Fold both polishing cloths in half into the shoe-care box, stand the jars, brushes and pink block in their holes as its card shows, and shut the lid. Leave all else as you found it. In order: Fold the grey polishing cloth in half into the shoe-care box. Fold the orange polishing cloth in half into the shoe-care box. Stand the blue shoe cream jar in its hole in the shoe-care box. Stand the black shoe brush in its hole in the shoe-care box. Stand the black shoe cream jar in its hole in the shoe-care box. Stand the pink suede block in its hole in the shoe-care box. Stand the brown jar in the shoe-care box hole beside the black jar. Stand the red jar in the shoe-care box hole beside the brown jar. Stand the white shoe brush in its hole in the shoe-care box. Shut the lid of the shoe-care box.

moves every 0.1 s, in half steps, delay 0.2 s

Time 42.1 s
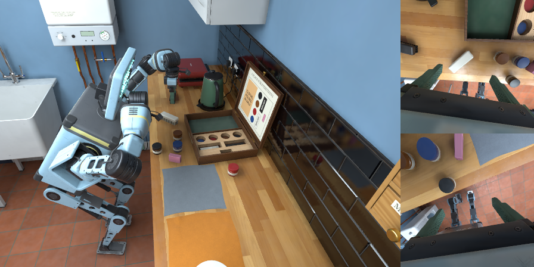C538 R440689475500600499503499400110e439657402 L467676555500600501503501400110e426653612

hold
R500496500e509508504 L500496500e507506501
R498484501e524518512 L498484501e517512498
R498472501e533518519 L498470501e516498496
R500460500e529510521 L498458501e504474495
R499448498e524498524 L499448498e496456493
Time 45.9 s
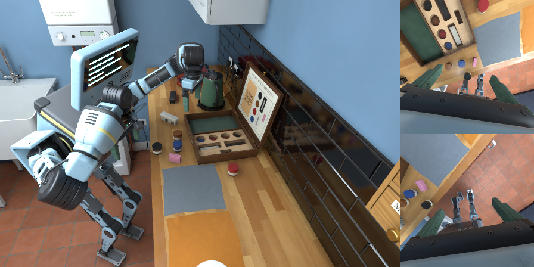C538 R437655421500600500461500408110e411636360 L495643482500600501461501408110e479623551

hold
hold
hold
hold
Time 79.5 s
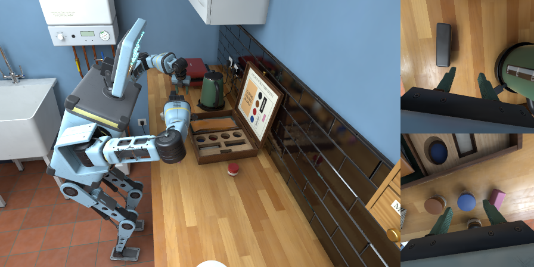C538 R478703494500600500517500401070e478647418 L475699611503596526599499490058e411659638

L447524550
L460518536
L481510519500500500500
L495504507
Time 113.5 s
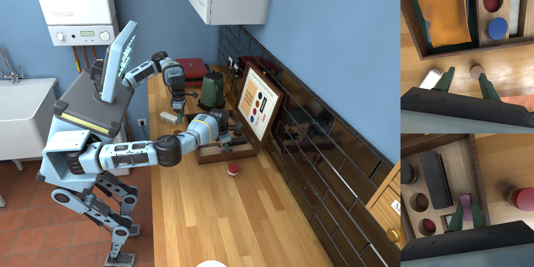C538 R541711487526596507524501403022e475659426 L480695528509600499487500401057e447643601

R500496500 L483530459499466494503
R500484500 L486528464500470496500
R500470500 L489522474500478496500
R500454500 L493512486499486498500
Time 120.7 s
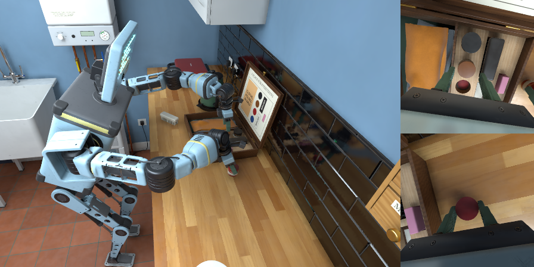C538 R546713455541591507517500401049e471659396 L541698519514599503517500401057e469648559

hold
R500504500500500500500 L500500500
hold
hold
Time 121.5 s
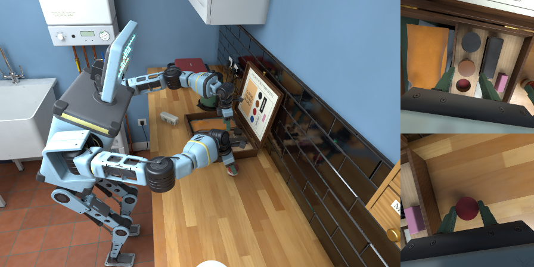C538 R546712455540591507517500401049e471659396 L540698519513599502515500401057e468648561

R484430542 L406506549501526506500
R474454572 L405508547501526506500
R467480596 L406508549501526506500
R462494605 L404506550501526506503e447498580
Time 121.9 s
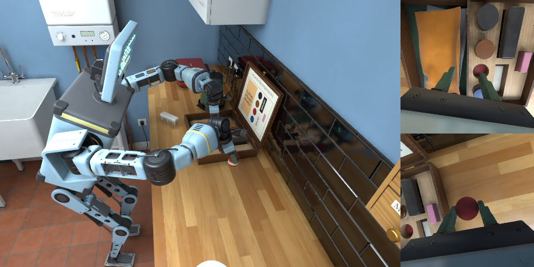C538 R545697459540591507517500401049e471652399 L523699528511599501499501400057e461647581

R461498606 L404506550501526506500
R461498606501500502500 L403508548501526506500
R461500608 L405508547501526506500
R463502607 L406508549501524506500
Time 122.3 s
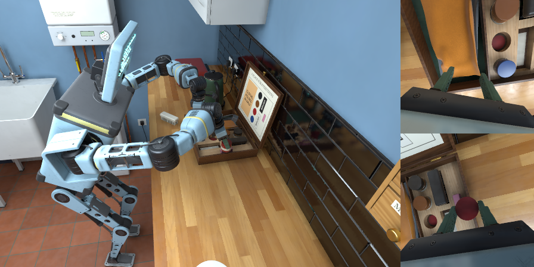C538 R537694480540591506516500401049e473649413 L503700538508600500480502402060e450647599

R463502603 L404508550501524506500e431514558
R464506595 L403506548501526506500e427510554
R472520568 L406506549501526506500
R485534541 L410506547501524506500
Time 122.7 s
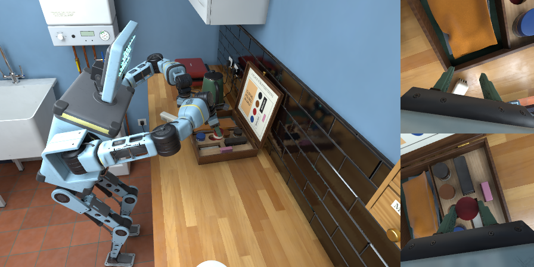C538 R529695503539592507516500401049e473649432 L482702549505600499463501407060e436650613

R494542519 L425506539501520506500
R498538505 L447504528503516505500
R500526500 L471502513
hold
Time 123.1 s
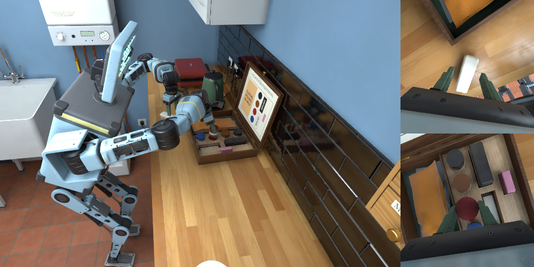C538 R525701514540592507516500401049e471652441 L464703558501600499447500415060e419654622

R500500500 L498500501
hold
R499500498
hold
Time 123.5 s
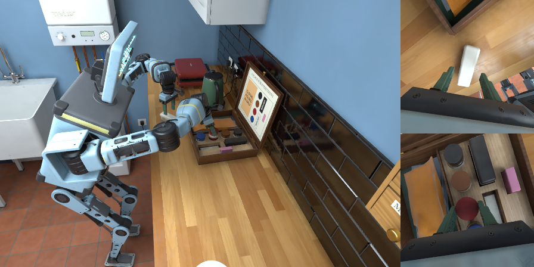C538 R525704514540592507517500401049e472654441 L460703560500600500444500417060e416655624

R500500500
hold
hold
R500500500
R502502499
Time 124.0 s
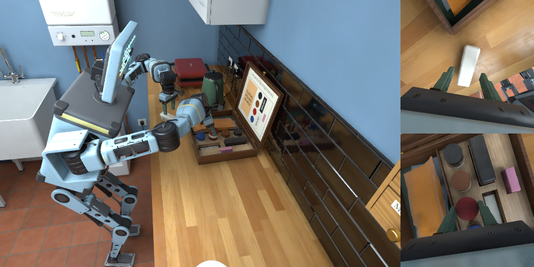C538 R525704514540592507517500401049e472654441 L460703560500600500444500417060e416655624

R502506499
R502510499
R500512500
R499512498
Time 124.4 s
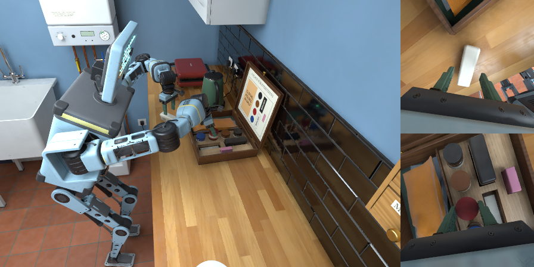C538 R526705514540592507517500401049e472654441 L460703560500600500444500417060e416655624

R497510499
R500510500
R500512500
R500512500
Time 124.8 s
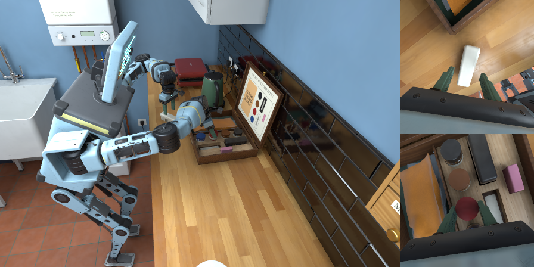C538 R525708514540592507516500401049e472655440 L460703560500600500444500417060e416655624

R500510500
R500510500
hold
hold
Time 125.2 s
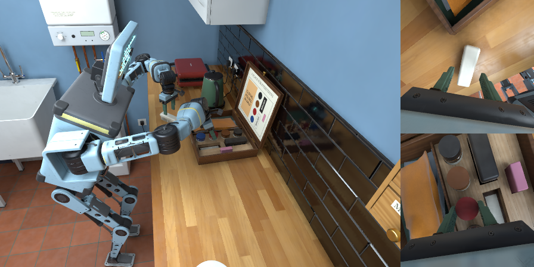C538 R526710514540592507517500401049e472657440 L460703560500600500444500417060e416655624

R500502500499500503510 L500512500
R500502500499500503508 L500526500500502500497
R500502500500500500500 L498534501
R500498500 L496536502499500498500
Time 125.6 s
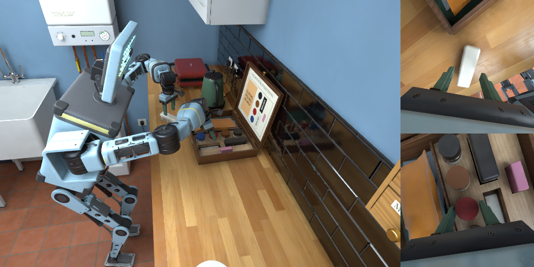C538 R526711514539592506516500401057e472657440 L460705560500600500444500417060e416656624

R500486500 L496534500
R500472500 L498530501500500500475
R500456500 L500518500
R500446500
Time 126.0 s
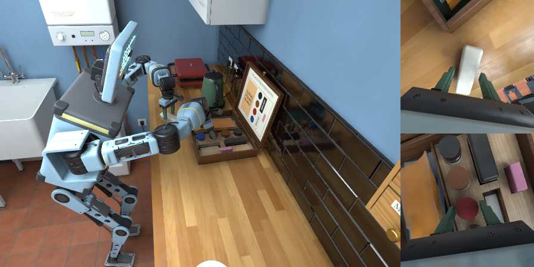C538 R526709514540592507516500401057e472656440 L459712560500600500443500418050e416659624

R500450500
R501462502
R500482500
R500494500 L500504500500500500490
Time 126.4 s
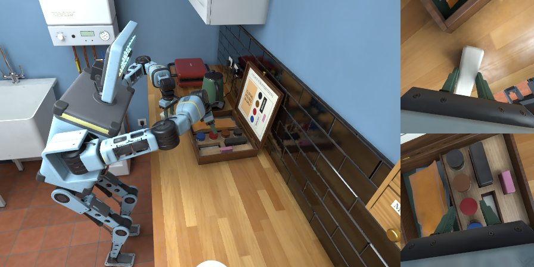C538 R526699514540592507516500401057e471651441 L459713560500600500443500418039e416659624

hold
hold
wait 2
R490500480499500503500 L500478500e497488499
R475498457498500505500 L500450500e497478499
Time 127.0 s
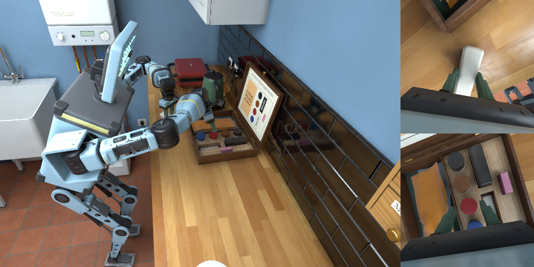C538 R525697514540592507516500401057e471650441 L459713560500600500443500418039e416659624

R460496431498500510500 L505422493e508468494
R449498414499498512500 L515414481500498500500
R445496407498498513500e501484398 L542434455500484500500
R444500405498498513500e495484403 L569466428498470501500
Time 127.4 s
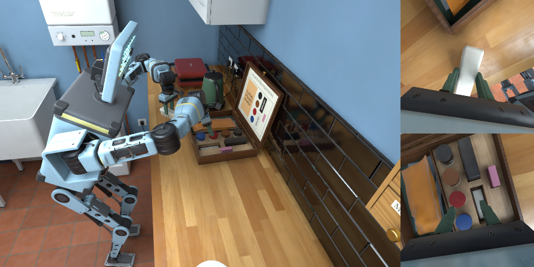C538 R519697503535593506517500401057e473649431 L460702559500600500444500417039e416655624

R445500407498498513500e489492402 L583488412500466500500
R444502405497498515500 L584498409500466500500
R444494405496500513500 L585496408499466498500e591470414
R442498406496500513500 L585500408499464498500e582474410
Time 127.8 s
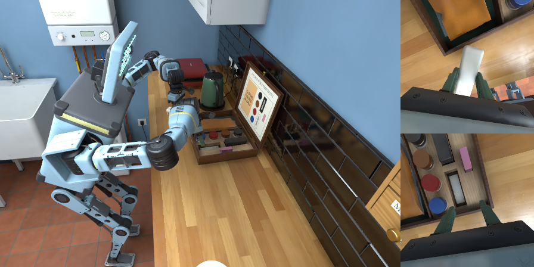C538 R507697483527596505518500402057e472646409 L474695544500600500462500408039e433647613

R442496406498498513500 L585498408499464498500
R444498405498498514500 L585500408499466498500
R444498405496498513500 L588500409500466500500
R446498409496498513500 L588500409500466500500
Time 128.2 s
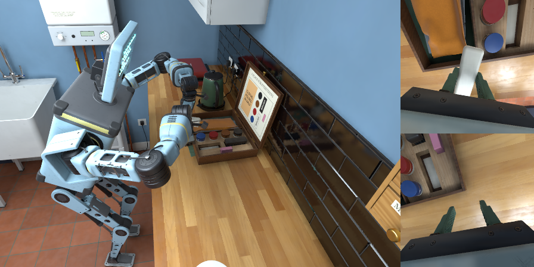C538 R495696463518598504519500402057e467646390 L493694524500600500487500401039e452642594

R454498425497498511500e459502434 L586500410499466498500e545500387
R467498445497500508500 L582502415499468498500e535500385
R483500471498500505500 L565516435499474498500
L543534457501482497500
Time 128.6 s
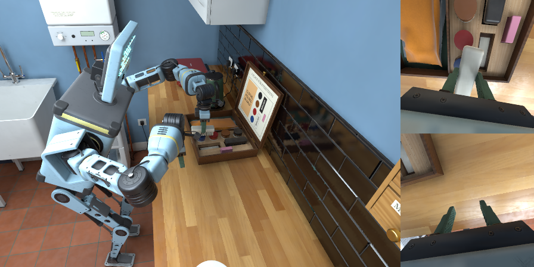C538 R484695446510599502520500402057e458648373 L511695505499600500512500401039e464642570

R498500501 L524544481
L509542495499498498500
L502528504
L501510502
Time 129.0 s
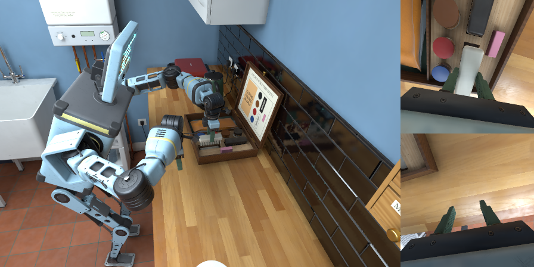C538 R483695443508600501520500402057e456648370 L519702496500600500523500403039e468645555

L500502500
hold
hold
hold
L500502500
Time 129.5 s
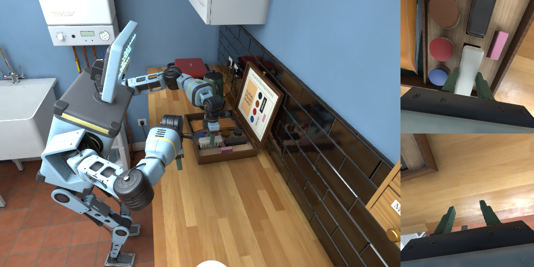C538 R483695443508600501520500402057e456648370 L519704496501600500523499403039e469647556

L498506501
L498510501
L500510500
L500512500
L500512500
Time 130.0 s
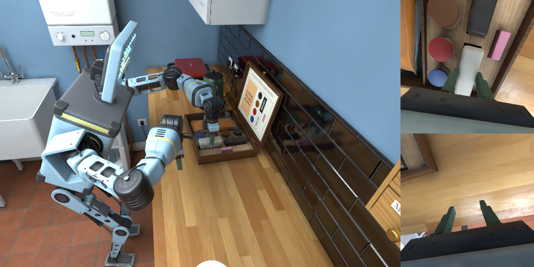C538 R483695443508600501520500402057e456648370 L519706497500600500523499403039e469648556

L500510500
L500510500
L500512500
L500512500
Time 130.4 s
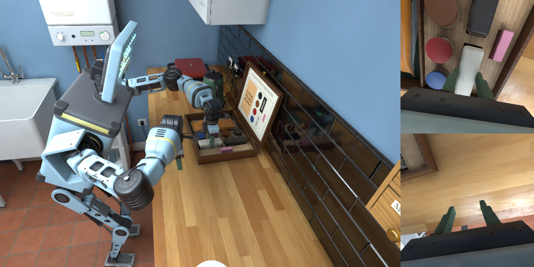C538 R483695443508600501520500402057e456648370 L519708497500600500523499403039e469649556

L500510500
L500510500
L500508500
hold
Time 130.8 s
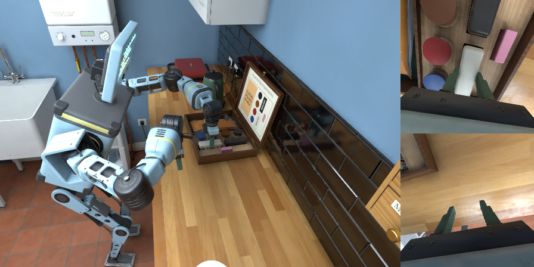C538 R483695443508600501520500402057e456648370 L519711497500600500523499403039e469650557

L500502500
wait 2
L500504500500500500510
L500504500500500500508
hold
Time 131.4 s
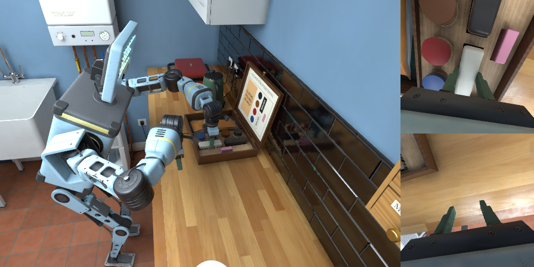C538 R482695443508600501520500402057e456648370 L519711497500600500523500403039e469651556

L500498500
hold
hold
L500488500
L500466500
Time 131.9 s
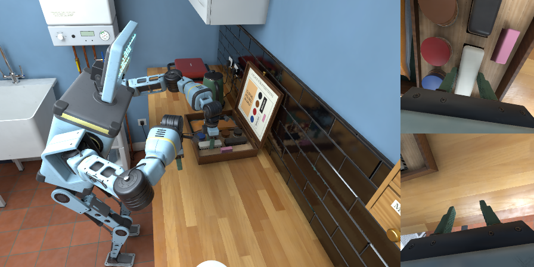C538 R483695443508600501520500402057e456648370 L519712497500600500523500403047e469651557

L505438504501500497500
R500500500 L512418510502500490500
L525406523506500472500
L545400540510502450500
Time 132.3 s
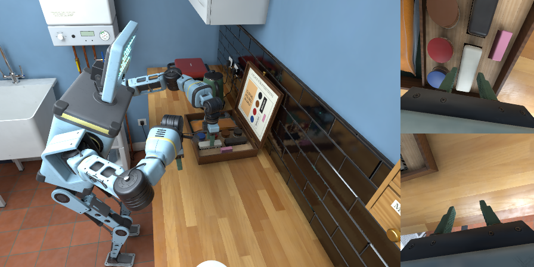C538 R483695443508600501520500402057e456648370 L519705497501600500523500403047e469647556

L558396551513502434496e462426549
L563392555513502430500
L562390554514502432500
L563390555515502429500
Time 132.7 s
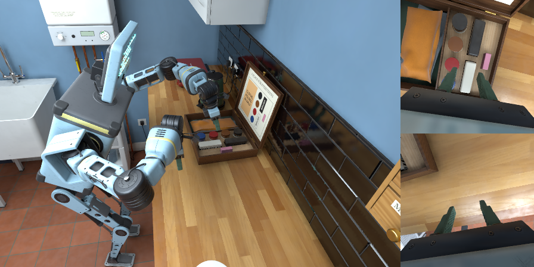C538 R483695443508600501520500402057e456648370 L528684504534594506522499402043e463634563

L562388554515502429496
L559386553515504429500
L561390552515502429500
L564398550513502430500
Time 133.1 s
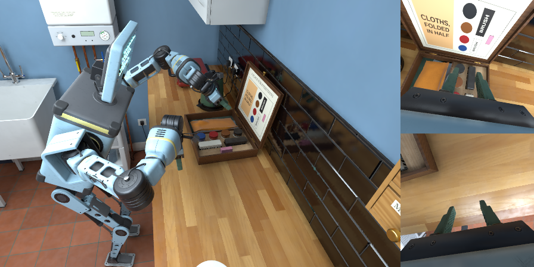C538 R483695443508600501520500402057e456648370 L541660516576564514519499402039e455624572

L568410544512502442497
L567428537509502461500e504504498
L568446532503500480500
L570456527501500493500
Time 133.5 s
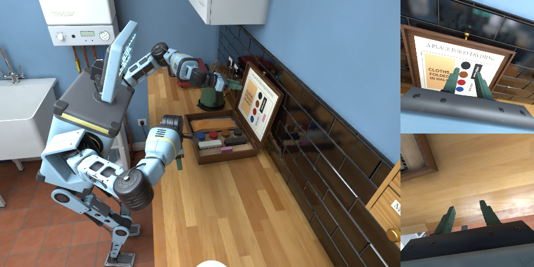C538 R483695443508600501520500402057e456648370 L555638526597520516516500401036e453624578

L567466524
L558478520
L540488513
L521496505
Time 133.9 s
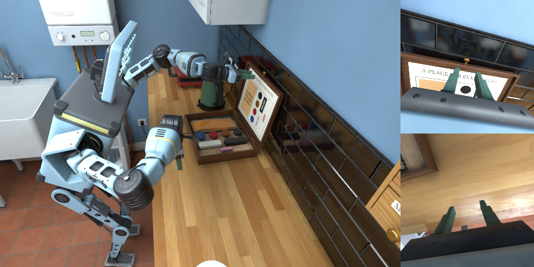C538 R483695443508600501520500402057e456648370 L569628533598511516516500401036e456625573

L505498502
hold
hold
hold
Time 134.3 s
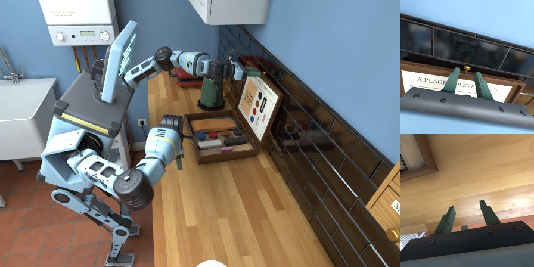C538 R483695443508600501520500402057e456648370 L575626534598511516516500401036e458626570

L521500505500500500497
L542502507
L551504507
L547504507501500497500
L528500506
